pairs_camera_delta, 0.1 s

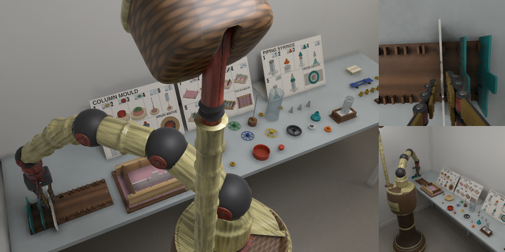R -580 308 1456, 0 72 70, -90 30 -31, 16. Base. Camera 1317, 0 -72 -69

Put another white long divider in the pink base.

position x=-1 y=+0 z=+0 rotation rx=+0.1 ry=+0.1 rz=+0.6 grip=-16 | base forward=+0 left=+0 turn_left=+0.0
